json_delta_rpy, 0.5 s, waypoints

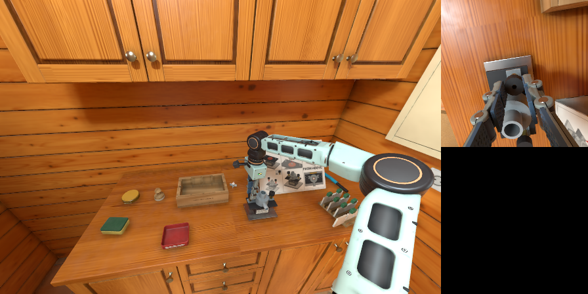R 535 20 128, 0 0 -100, 95 30 0, 26. Base. Camera 11 140 661, 88 5 -48, 6 -100 0

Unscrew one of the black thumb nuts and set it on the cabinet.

{"arm": {"position": {"x": -0.7, "y": 2.2, "z": -0.9}, "rotation": {"roll": 0.3, "pitch": 0.4, "yaw": 62.7}, "grip": 0.00}, "base": {"forward": -0.1, "left": 0.0, "turn_left": 0.0}}
